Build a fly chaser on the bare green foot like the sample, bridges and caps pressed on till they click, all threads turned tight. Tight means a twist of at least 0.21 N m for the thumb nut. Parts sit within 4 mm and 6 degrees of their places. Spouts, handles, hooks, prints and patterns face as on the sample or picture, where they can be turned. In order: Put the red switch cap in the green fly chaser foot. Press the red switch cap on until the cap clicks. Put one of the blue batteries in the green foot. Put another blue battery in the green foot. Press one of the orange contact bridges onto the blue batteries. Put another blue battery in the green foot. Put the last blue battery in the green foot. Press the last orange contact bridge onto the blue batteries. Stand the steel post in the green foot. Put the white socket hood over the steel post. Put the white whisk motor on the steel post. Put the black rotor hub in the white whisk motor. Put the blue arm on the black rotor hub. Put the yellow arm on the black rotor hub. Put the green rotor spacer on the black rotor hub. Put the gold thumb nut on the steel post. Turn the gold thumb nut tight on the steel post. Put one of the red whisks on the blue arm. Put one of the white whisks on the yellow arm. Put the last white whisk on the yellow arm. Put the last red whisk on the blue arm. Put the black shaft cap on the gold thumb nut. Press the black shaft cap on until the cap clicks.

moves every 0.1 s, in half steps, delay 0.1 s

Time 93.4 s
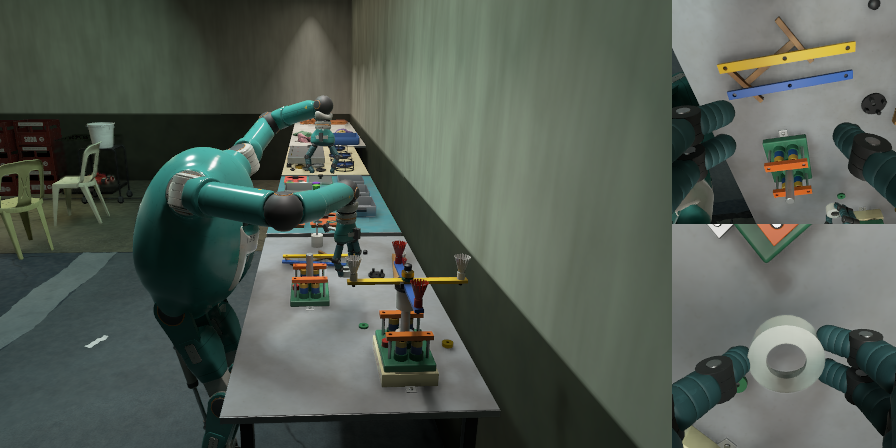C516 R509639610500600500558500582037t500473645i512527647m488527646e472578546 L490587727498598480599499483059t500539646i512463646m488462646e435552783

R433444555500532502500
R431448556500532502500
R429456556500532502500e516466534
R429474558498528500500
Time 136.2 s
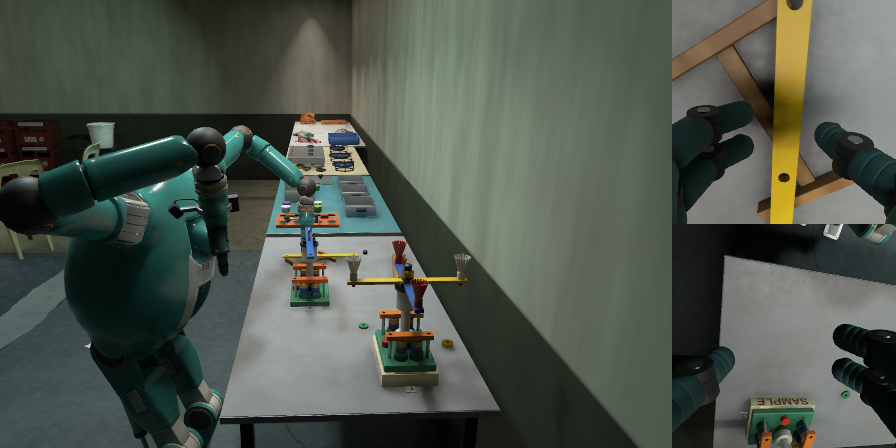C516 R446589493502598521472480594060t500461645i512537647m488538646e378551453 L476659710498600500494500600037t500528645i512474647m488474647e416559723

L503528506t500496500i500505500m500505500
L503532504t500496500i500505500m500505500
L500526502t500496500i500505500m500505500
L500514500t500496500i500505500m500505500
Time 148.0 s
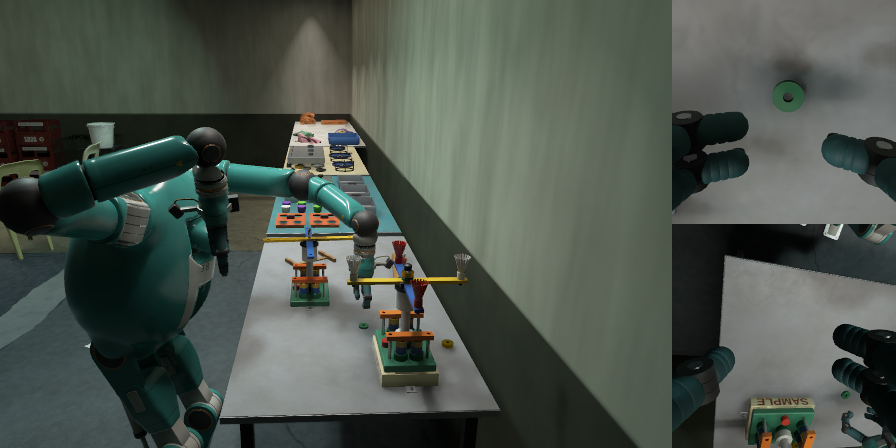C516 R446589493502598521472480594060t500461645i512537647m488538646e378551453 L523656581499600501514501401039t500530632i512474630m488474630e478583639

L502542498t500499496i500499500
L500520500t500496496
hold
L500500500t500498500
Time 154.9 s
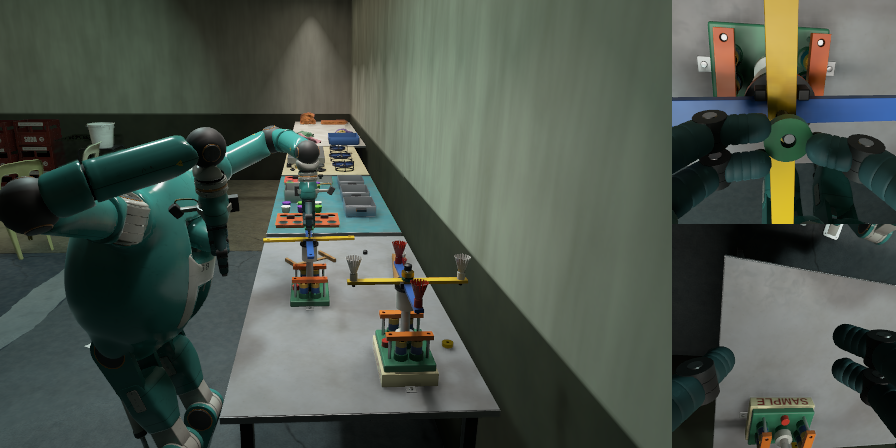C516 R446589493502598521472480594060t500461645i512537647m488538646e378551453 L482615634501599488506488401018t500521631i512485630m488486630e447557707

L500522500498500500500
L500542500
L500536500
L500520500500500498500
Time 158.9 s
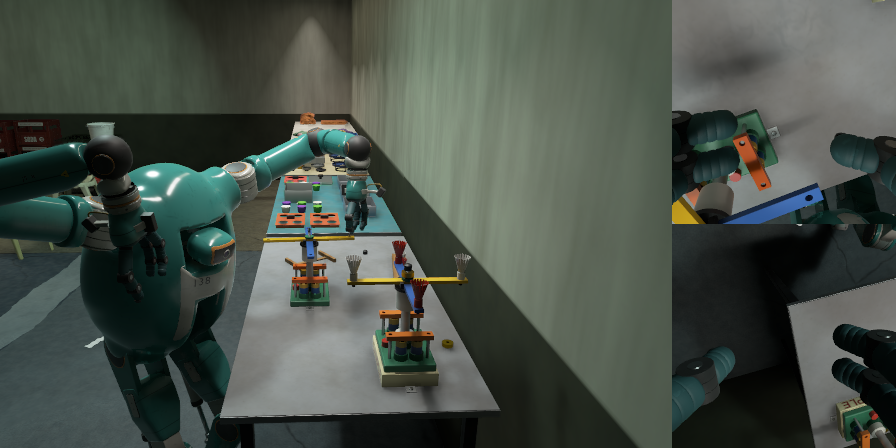C516 R416589462510598518512480597060t500461645i512537647m488538646e338551453 L518607598497599488466487407050t500534631i512467632m488467632e491555674

B515493447
B512495457
B509496469
B505498482
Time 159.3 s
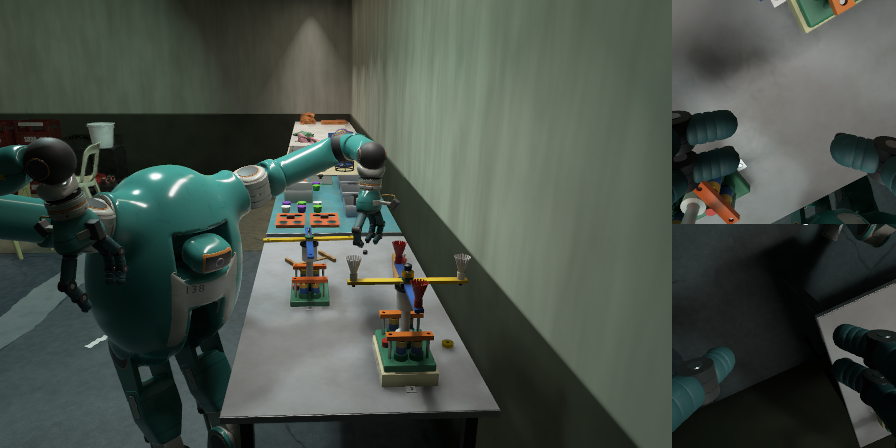C516 R401589453513598517528480594060t500461645i512537647m488538646e322551458 L523607570495599489451488414050t500534631i512467632m488467632e510555650

hold
hold
hold
hold
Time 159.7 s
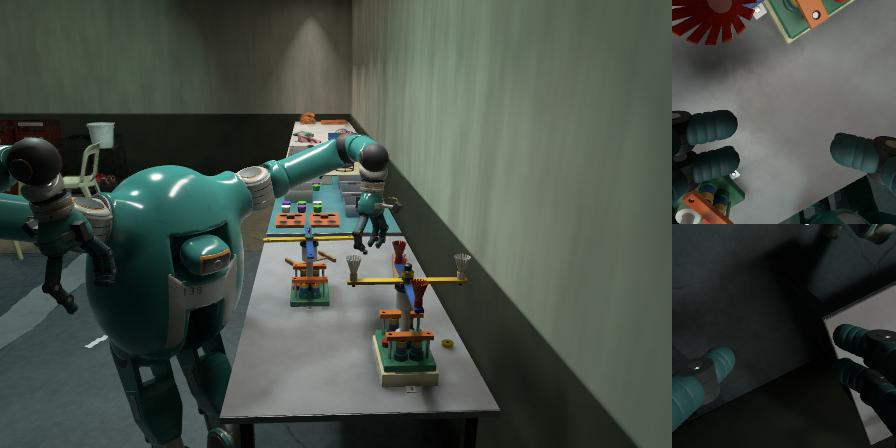C516 R397589452514598516531480593060t500461645i512537647m488538646e319551459 L524607565495599489448487415050t500534631i512467632m488467632e513555645

hold
hold
hold
hold
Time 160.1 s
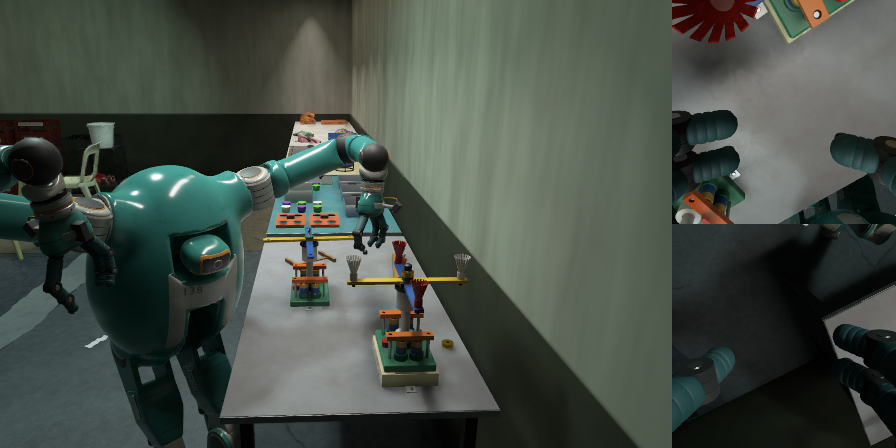C516 R397589452514598516531480593060t500461645i512537647m488538646e319551459 L524607565495599488448487415050t500534631i512467632m488467632e513555645

Lt500503504i500497504m500496504
Lt500513511i500485511m500485511
Lt500528515i500471515m500470515
Lt500534511i500466511m500466511
Lt500524505i500478505m500478505
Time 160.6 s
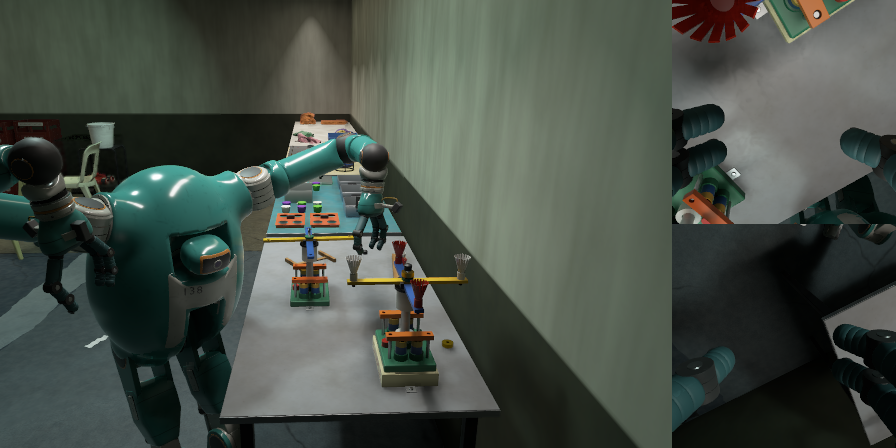C516 R397589452514598516531480593060t500461645i512537647m488538646e319551459 L524607565495599488448487415077t500547642i512453643m488453643e513555645

Lt500515500i500486500m500487500
Lt500507499
hold
Rt500498500i500503500m500503500 Lt500498499i500502499m500502499
Rt500489500i500511500m500511500 L500486500t500489500i500511500m500511500
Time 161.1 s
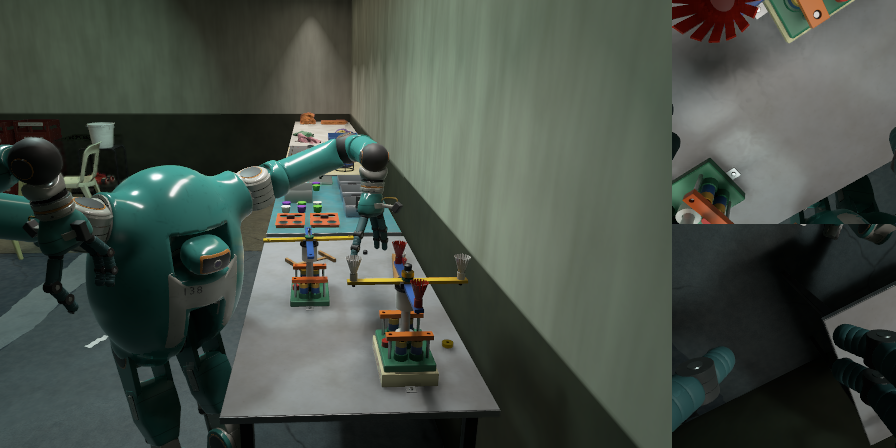C516 R397589452514598516531480593060t500461645i512537647m488538646e319551459 L524607565495599488448487415126t500575646i512426647m488427647e513555645

Rt500481500i500519500m500519500 L502470500t500488500i500512500m500512500
L512446498500498500500t500489500i500511500m500512500
L526428497500494500500t500492499i500510499m500511499
L551442501502484502500t500494499i500510499m500511499
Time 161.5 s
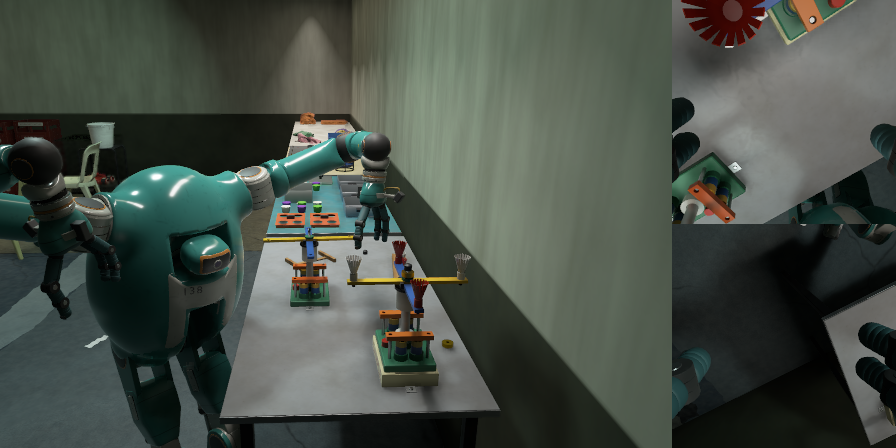C516 R397589453514598516531480593094t500444646i512554647m488555647e319551459 L526599565495599488449487415105t500562646i512439647m488440647e513554644

Rt500499500 L576470506504474501500t500495500i500510500m500512500
L583490511505468503500t500494500i500512500m500513500
L580498514505464503500t500493500i500512500m500513500
L576502514504464501500t500492500i500512500m500512500
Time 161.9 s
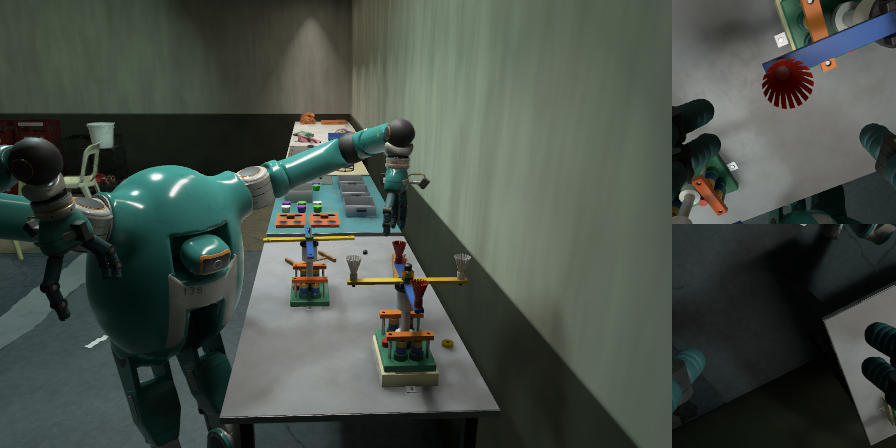C516 R397589452514598516531480593097t500442646i512556647m488557646e319551459 L541592567494599490468488406084t500555646i512452647m488455646e515554639

L574506513502464502500t500491500i500512500m500512500
L573512509502464502500t500491500i500512500m500505500
L572518503503464504500t500491500i500505500m500505500
L567528498503464504500t500491500i500505500m500504500
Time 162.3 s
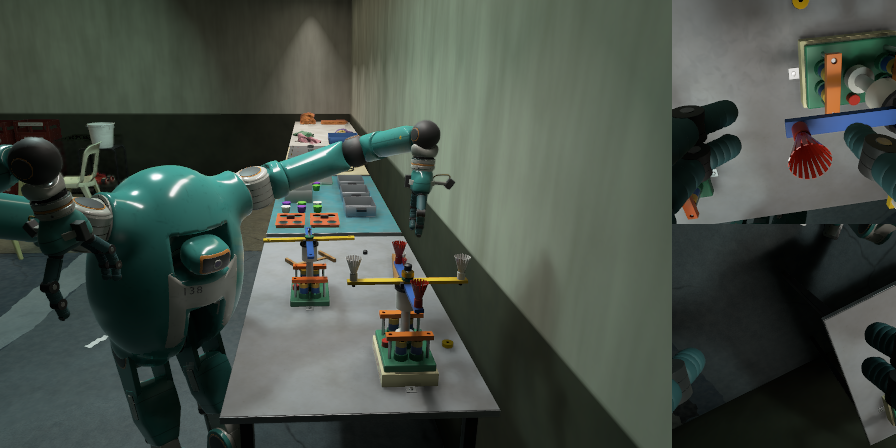C516 R397589453514598516531480593097t500442646i512556647m488557646e319551459 L558594569495599490495490401062t500545646i512466647m488466646e518556634

L561540491502464502500t500489500i500503500e513506463
L552550484502464502500t500499500m500501500e513512463
L541556478500464502500t500496499i500506499m500505499
L532566478501466504500t500495500i500501500m500501500
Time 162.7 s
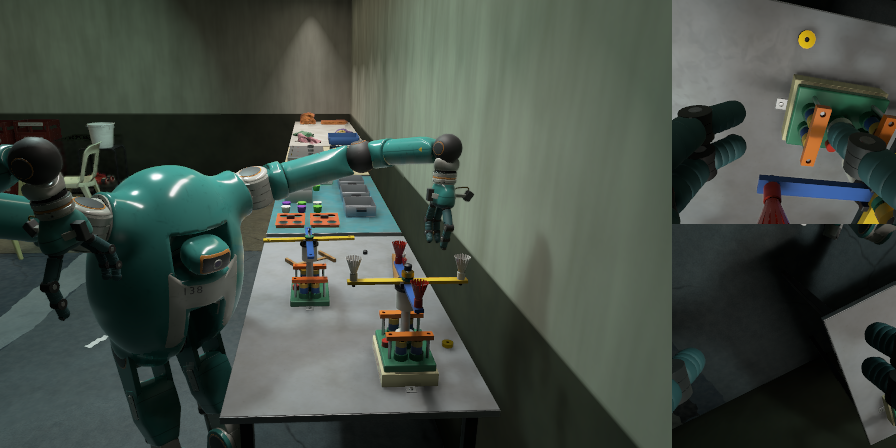C516 R397589452514598516531480593097t500442646i512556647m488557646e319551459 L570603566494599490522492403051t500537646i512469647m488469646e522558625

L528566476501466504500t500495499i500502499m500502500
L522568476501464504500t500499500i500498500m500499500
L516570477500464502500t500498500m500499500
L512570477498464502500t500499500
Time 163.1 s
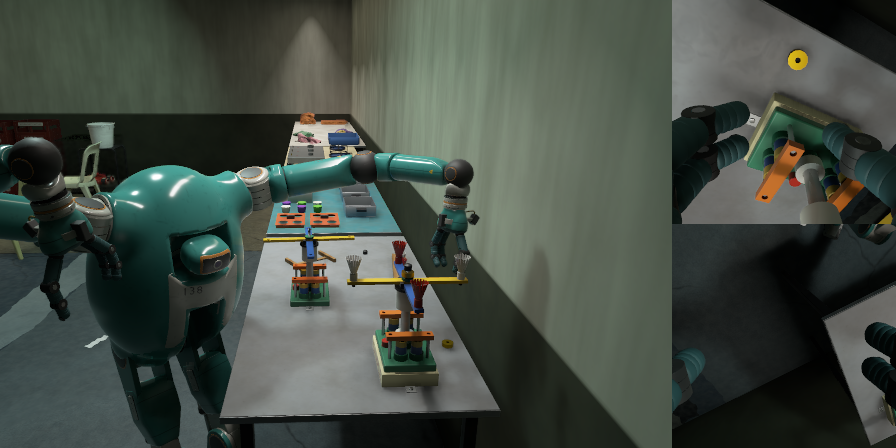C516 R397589452514598516531480593097t500442646i512556647m488557646e319551459 L576618561493599489548494412045t500533645i512471646m488471646e525565618

L510570480499464504500
L507572480499464504500
L505574483498466502500
L503574485498466502500
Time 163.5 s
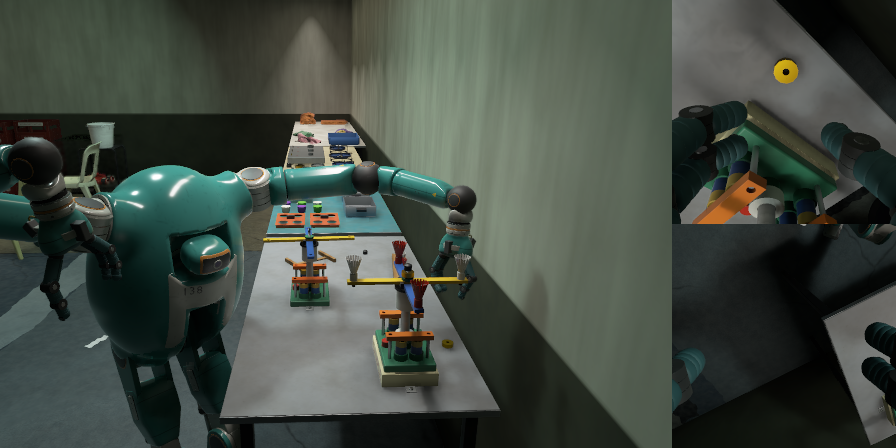C516 R397589452514598516531480593097t500442646i512556647m488557646e319551459 L578634556493599487570496429045t500532645i512470646m488470646e526572613

L501574486497464505500
L502580487497466505500
L502586489498470502500
L501572494498482500500
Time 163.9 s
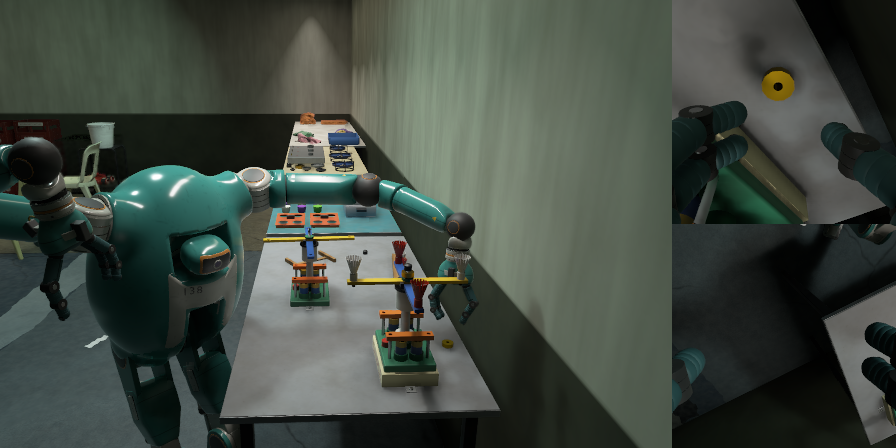C516 R397589452514598516531480593097t500442646i512556647m488557646e319551459 L578651553493599484586498449045t500532645i512470646m488470646e526580611

L499550496498492500500
L500526498
hold
hold
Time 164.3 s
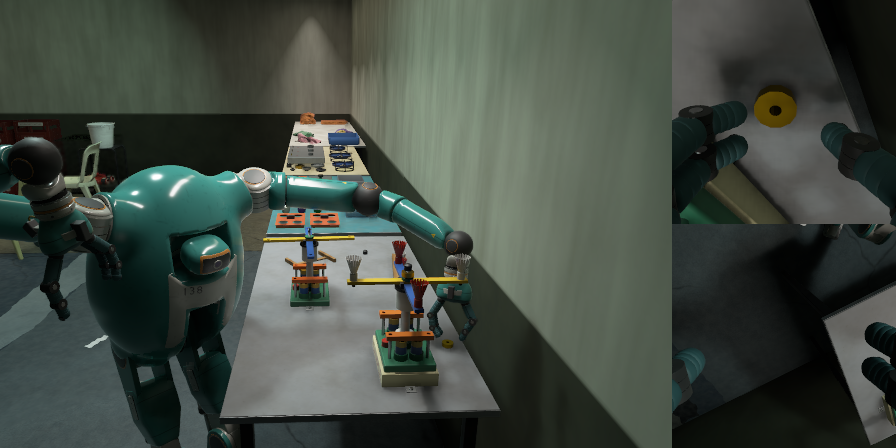C516 R397589452514598516531480593097t500442646i512556647m488557646e319551459 L579661552494598483589498455045t500532645i512470646m488470646e526586609

hold
L497512505t500498500i500502500m500502500
L495526507t500496500i500504500m500504500
L497530507t500496500
L498524500t500496500i500504500m500504500
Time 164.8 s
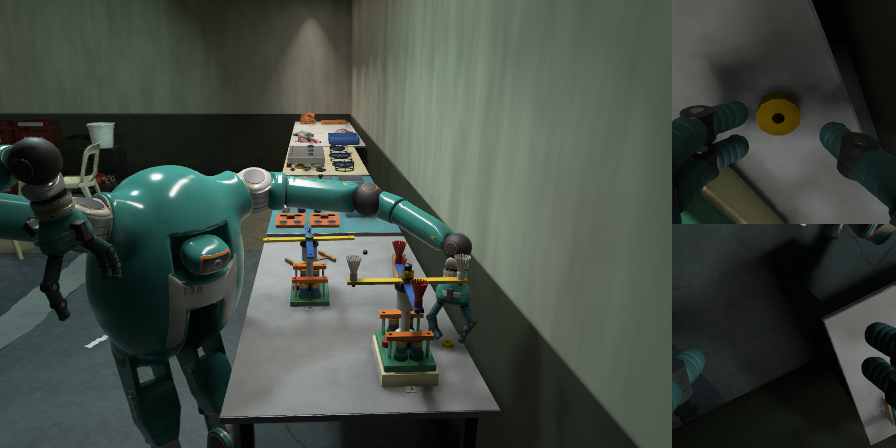C516 R397589452514598516531480593097t500442646i512556647m488557646e319551459 L578663553494598483589497455042t500530645i512471646m488471646e526587610

L498514498t500496500i500504500m500504500
Lt500496500i500504500m500504500
Lt500496500i500504500m500504500
Lt500496500i500504500m500504500
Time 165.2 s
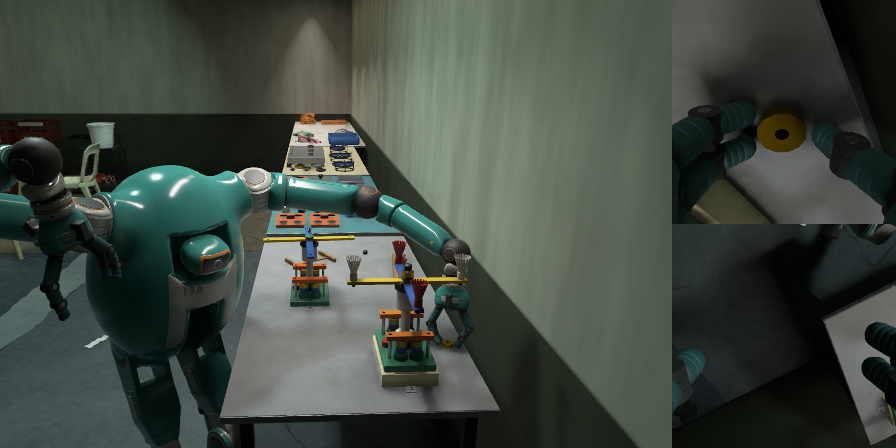C516 R397589452514598516531480593097t500442646i512556647m488557646e319551459 L578666553494598483589497455032t500525645i512476646m488476646e526589609

Lt500496500i500504500m500504500
Lt500496500m500504500
Lt500496500i500504500m500504500
Lt500501500m500499500
L500500500i500504501
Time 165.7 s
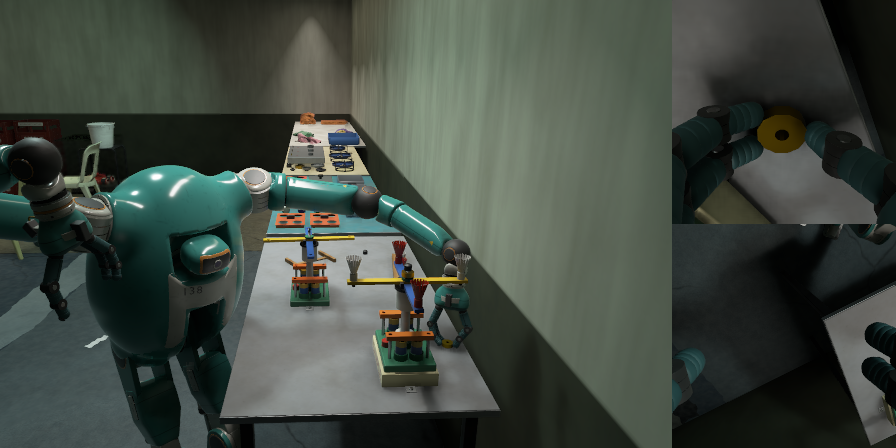C516 R397589452514598516531480593097t500442646i512556647m488557646e319551459 L578667553494598483589498455024t500521645i512480646m488480646e526589609

L500490500t500496499i500501500m500503499
L500474502t500488496i500505498m500508498
L500450510t500484495i500508497m500511497
L496432521t500492498i500505499m500506499e500452533
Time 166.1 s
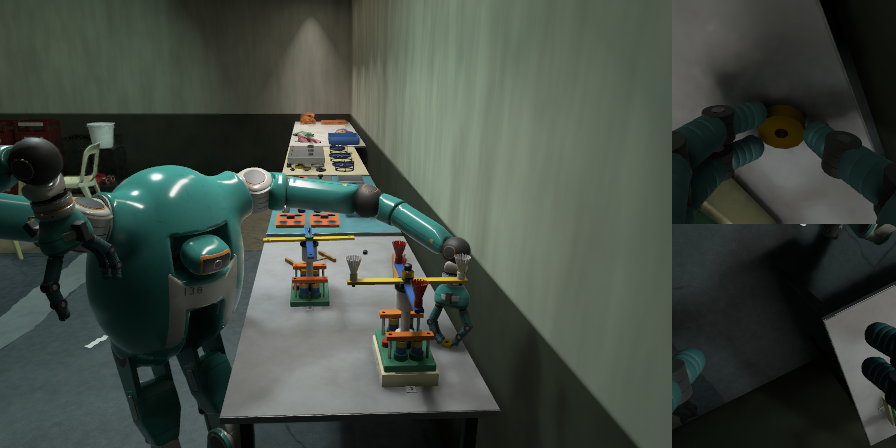C516 R397589452514598516531480593097t500442646i512556647m488557646e319551459 L578664553494598483589498455019t500518645i512482646m488482646e526587610

L491422530t500495499i500504499m500505499
L490420532t500505504i500498502m500498503
L492424532t500502503i500501502m500500502
L492430532t500501503m500501502
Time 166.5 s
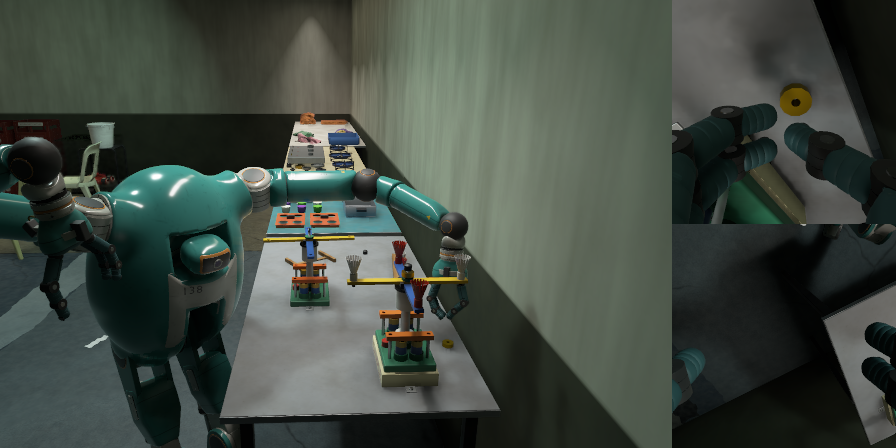C516 R397589453514598516531480593097t500442646i512556647m488557646e319551459 L576648559495598483589497455004t500509643i512488645m488489645e525577619

L493452526t500497501i500503501m500504501
L495474517t500496500i500505500m500505500
L498490509t500495500i500505500m500505500
Lt500496500i500506500m500506500
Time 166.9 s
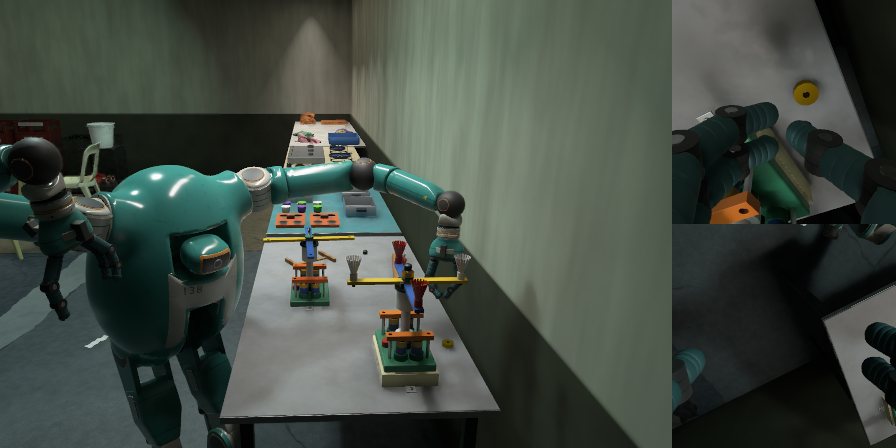C516 R397589453514598516531480593097t500442646i512556647m488557646e319551459 L574637565494598483589497455003t500509645i512489647m488490647e524571626

Lt500499500i500503500m500502500
Lt500494498i500505498m500505498
Lt500488494i500510495m500510495
Lt500484492i500512494m500513494 B497502501
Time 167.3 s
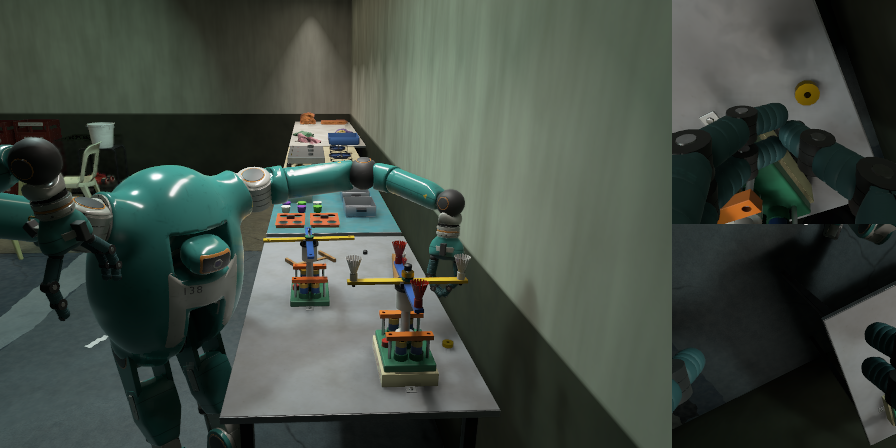C516 R397589452514598516531480593097t500442646i512556647m488557646e319551459 L574637565494598483589497455000t500505645i512495646m488495646e524571626

Lt500489494i500509496m500509496 B493507501
L500500502t500496498i500503499m500504499 B487512502
Lt500501500i500500501m500501500 B482516503
Lm500500499 B477520504
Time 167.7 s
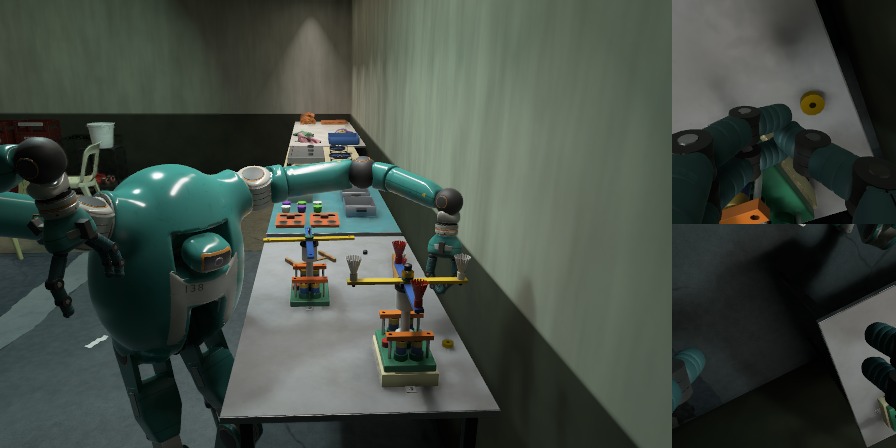C516 R398589457514598516531480593097t500442646i512556647m488557646e319551462 L574637571494598483589498455000t500503644i512496646m488496646e523571630

Lm500501500 B473524504
Li500501499 B469527505
Lm500501500 B466530506
Lt500498499 B463532506
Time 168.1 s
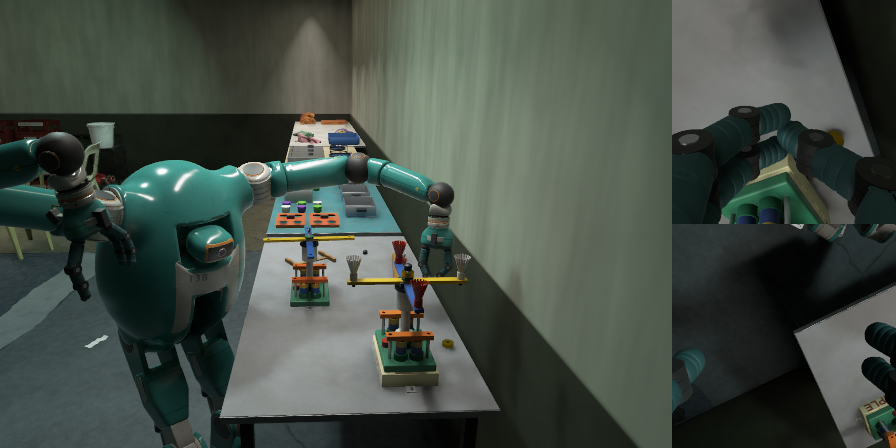C516 R397589474513598517530480593097t500442646i512556647m488557646e319551477 L572637590494598483590498456000t500505645i512496646m488496646e521571647

B461534507
B459536507
Lt500498500 B458537507
B458537507
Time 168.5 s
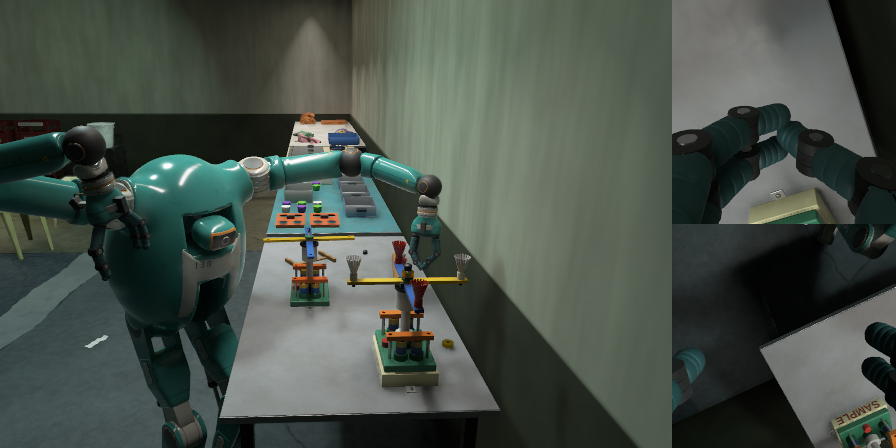C516 R396589497513598517528480594097t500442646i512556647m488557646e318551497 L569637617495598483591498458000t500504644i512496646m488496646e516571672

B459536507
Lm500502499 B460535507
B462534506
B464532506
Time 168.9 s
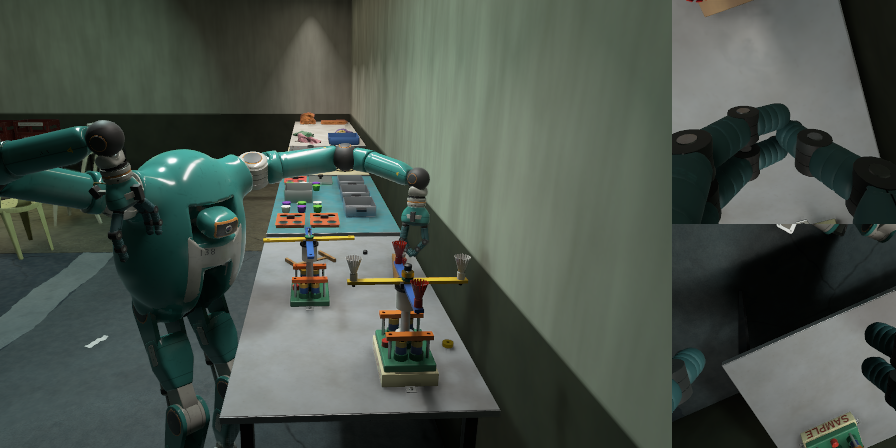C516 R395589521513598517526480595097t500442646i512556647m488557646e317551520 L565637645495598483592497460000t500504645i512495646m488496646e511571699

B467529506
B470526505
B474523504
B479519503
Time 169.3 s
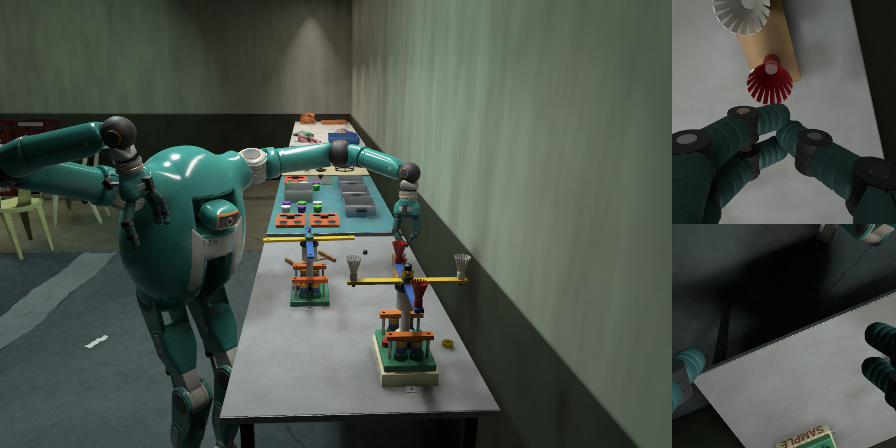C516 R394588540513598517524480595097t500442646i512556647m488557646e315551538 L561637666495598482592497462000t500504645i512495646m488496646e507571720

B484514503
B489510502
B494506501
hold
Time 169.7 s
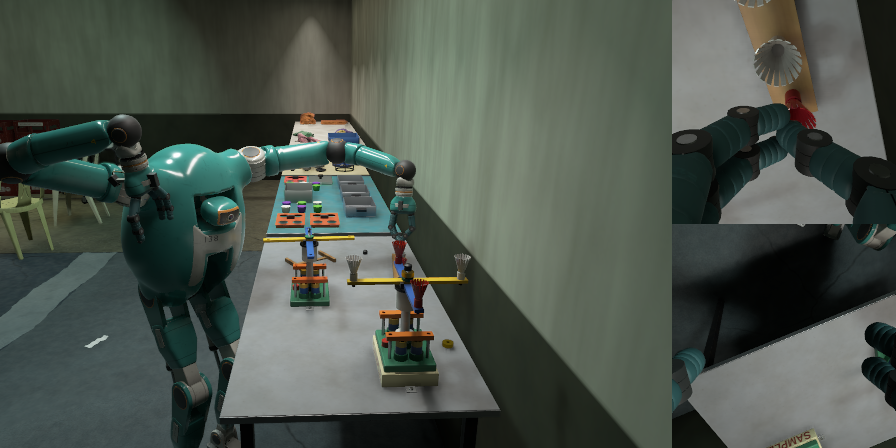C516 R393588549512598517523480595097t500442646i512556647m488557646e314551548 L560637676496598482593497462000t500504645i512495646m488496646e504571731

hold
hold
hold
hold
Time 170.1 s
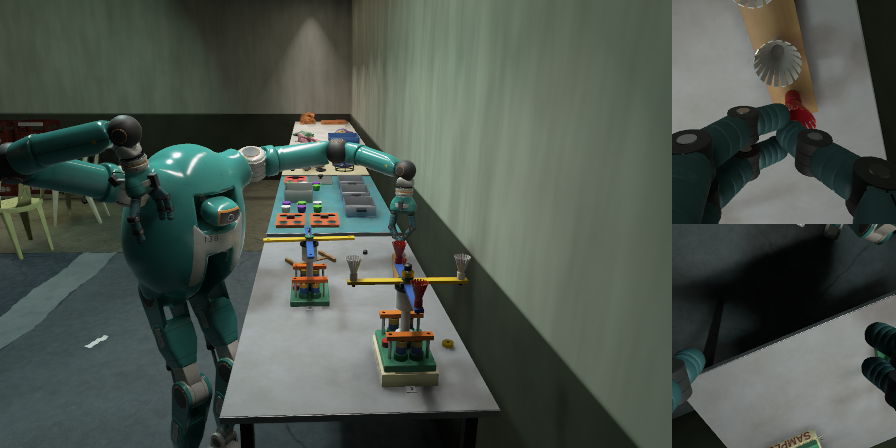C516 R393589548512598517523480595097t500442646i512556647m488557646e314551548 L560637676496598483593498462000t500504645i512495646m488496646e504571732

hold
hold
hold
hold
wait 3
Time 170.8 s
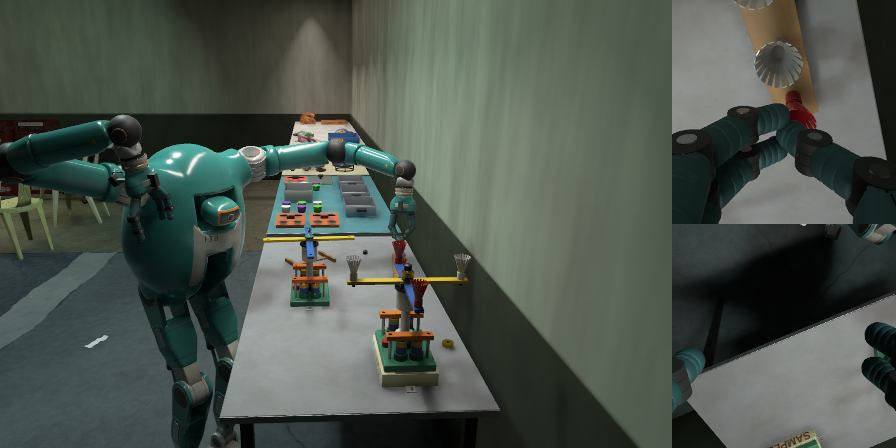C516 R393589549512598517523480595097t500442646i512556647m488557646e314551548 L560637676496598483593497462000t500504645i512495646m488496646e504571732

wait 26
B502498500
B507494499
B513489498
B518484497
B523479496
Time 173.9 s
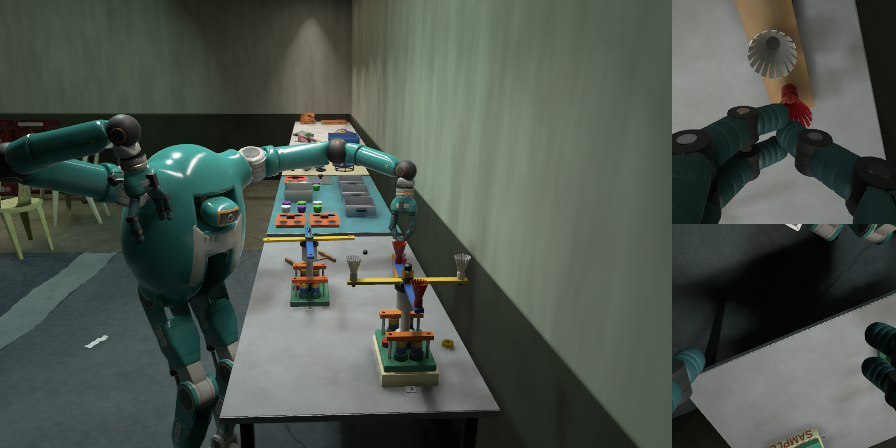C516 R393588546513598517524481595097t500442646i512556647m488557646e315551545 L561637672496598482593497462000t500504645i512495646m488496646e505571728

B528476495
B532472495
B535469495
B538467494
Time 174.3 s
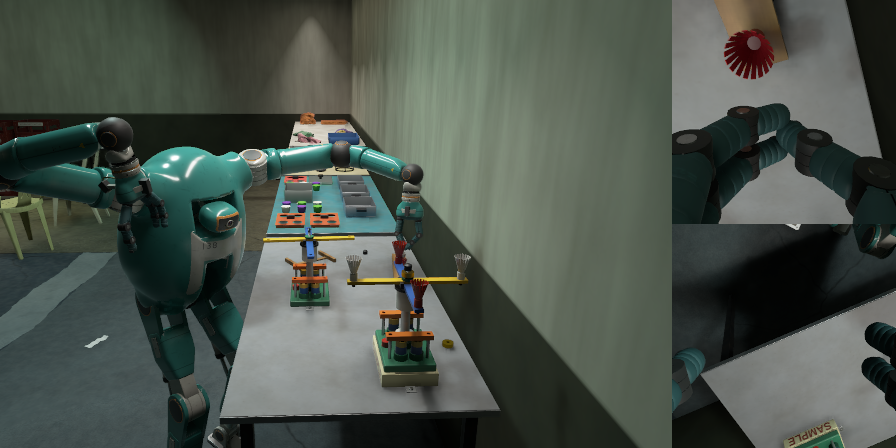C516 R395588530513598517525481595097t500442646i512556647m488557646e316551530 L564637654495598482592497461000t500504645i512495646m488496646e509571711

B540465493
B541463493
B541463493
B541463493
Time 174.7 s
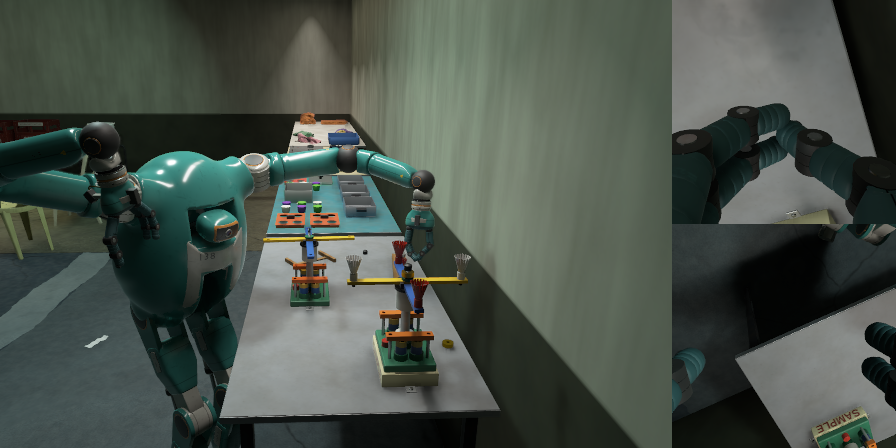C516 R397589507513598517527480594097t500442646i512556647m488557646e318551509 L568637628495598483591497459000t500504645i512495646m488496646e514571686

B541464494
B539466494
B537468494
B534470494
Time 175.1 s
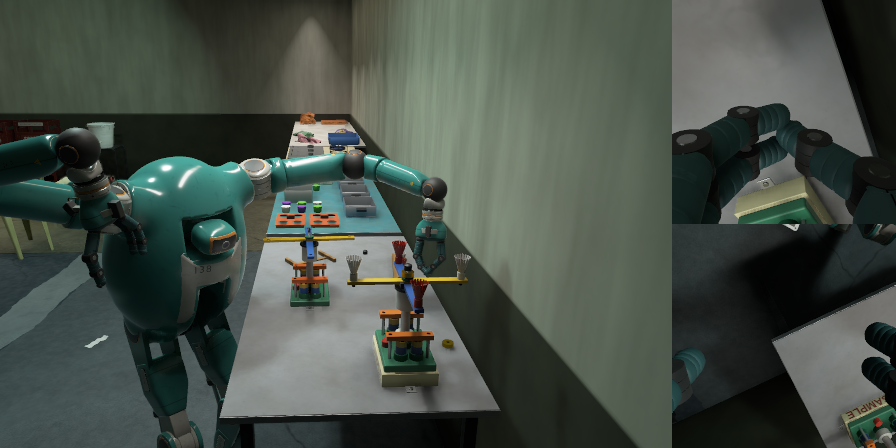C516 R398589483513598517529480594097t500442646i512556647m488557646e319551487 L572637600495598483590498457000t500504645i512495646m488496646e519571660

B530473495
B525477496
B521482497
B516486498
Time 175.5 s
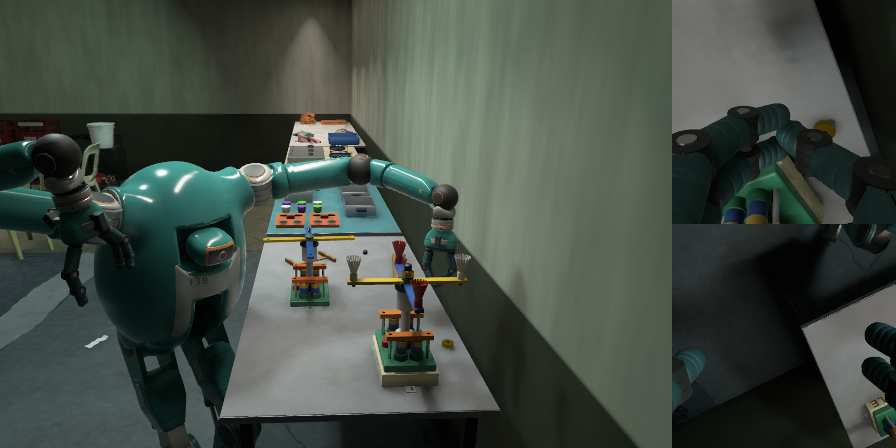C516 R398589464514598516530480593097t500442646i512556647m488557646e320551470 L574637579494598483590498456000t500504645i512495646m488496646e522571640

B511491498
B505496499
hold
hold
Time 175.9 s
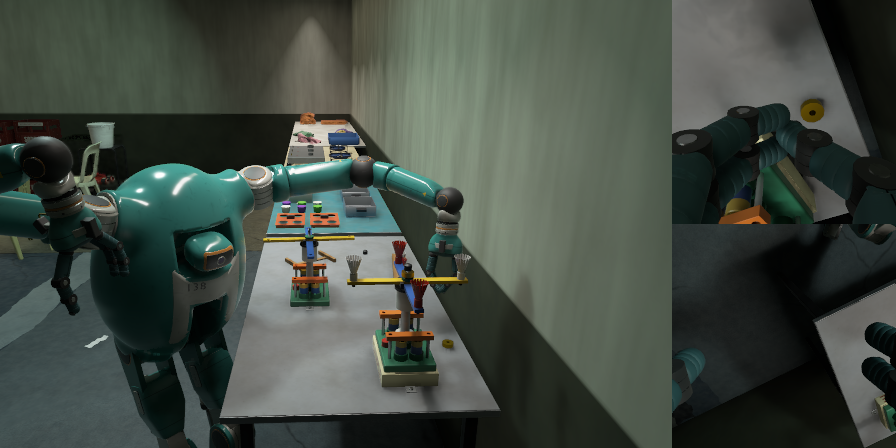C516 R399589458514598516531480593097t500442646i512556647m488557646e320551464 L575637572494598483589498455000t500504645i512495646m488496646e524571632

hold
hold
hold
hold
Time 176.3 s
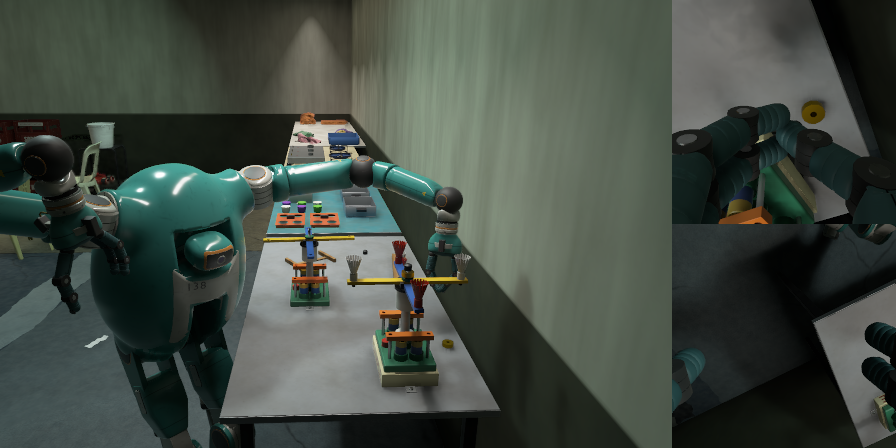C516 R399589458514598516531480593097t500442646i512556647m488557646e320551464 L575637573494598483589497455000t500504645i512495646m488496646e524571633

hold
hold
hold
hold
hold
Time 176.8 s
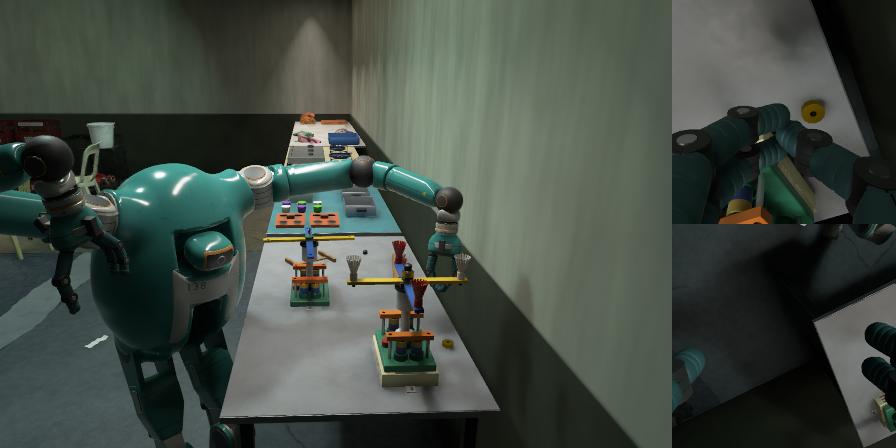C516 R399589458514598516531480593097t500442646i512556647m488557646e320551464 L575637572494598483589497455000t500504645i512495646m488496646e524571633

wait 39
L500482500t500500499i500501500m500500499
L500460500500498500500t500509501i500492501m500492501
L502430498500490500500t500521501i500480501m500480501
L502408498502482502500t500526501i500476501m500476501
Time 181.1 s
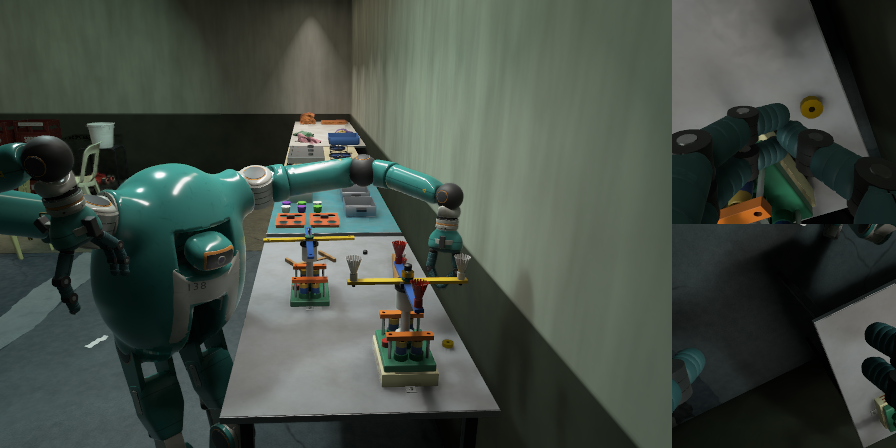C516 R399589458514598516531480593097t500442646i512556647m488557646e320551464 L575632572494598483590497456000t500505645i512494646m488495646e523570633

L501396496502474502500i500481500m500481500
L501394492502466502500
L501392486502464502500
L504394479502464502500
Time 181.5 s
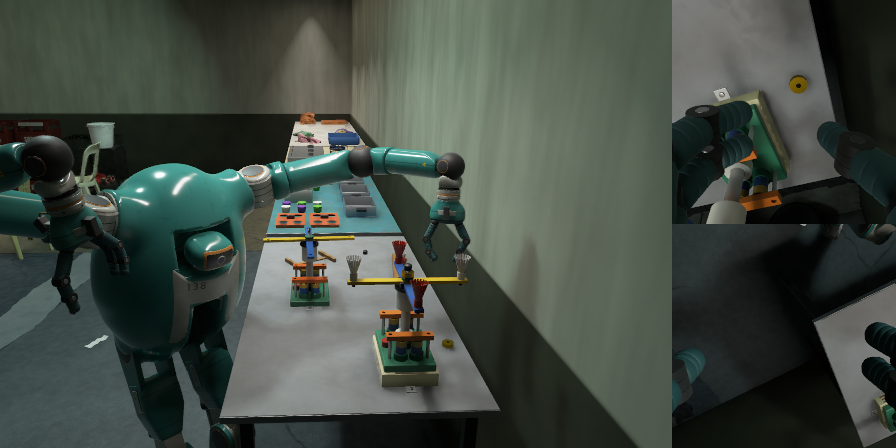C516 R399589458514598516531480593097t500442646i512556647m488557646e320551464 L575611571497599483596499474041t500530646i512472647m488472647e523562631

L506402464502462502500
L505420452503462504500
L507486448503464504500
L507554452502464502500
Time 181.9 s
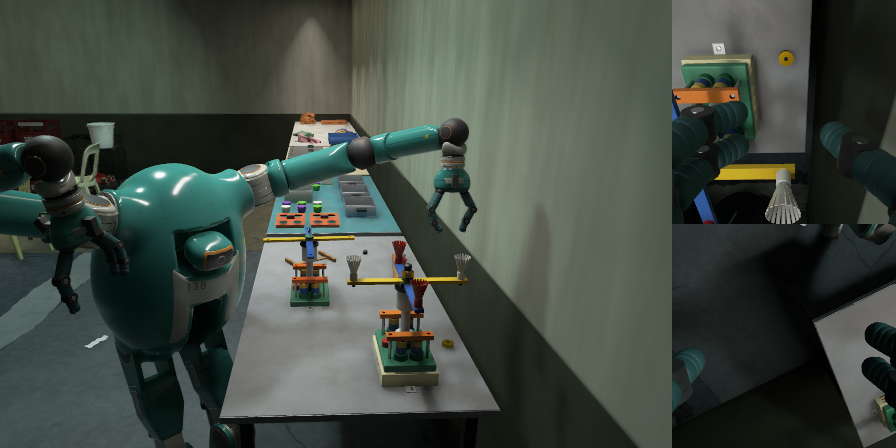C516 R399589458514598516531480593097t500442646i512556647m488557646e320551464 L576590564499599484600501501044t500531646i512470647m488470647e523555620

L506596468500464502500
L503606483498464502500e508534513
L500608490500464502500
L499606492500464502500
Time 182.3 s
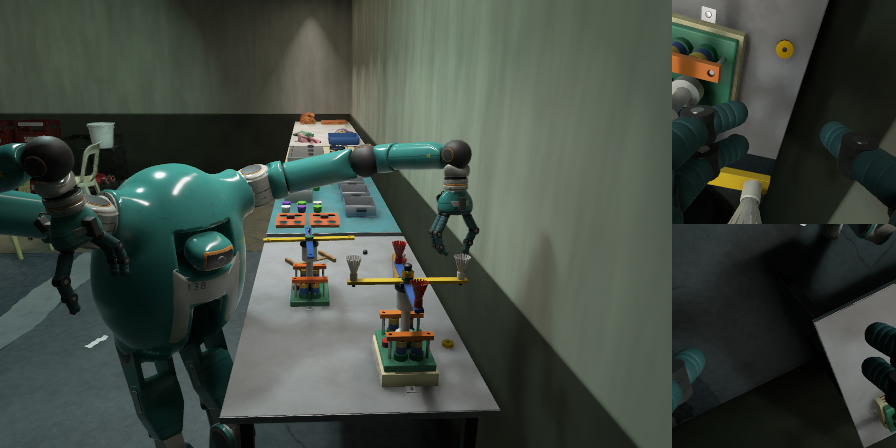C516 R399589458514598516531480593097t500442646i512556647m488557646e320551464 L577607557501599486596503529044t500531646i512470647m488470647e525561617

L499608494498462502500
L501608496498462502500
L500608498499464504500
L498608498499466504500
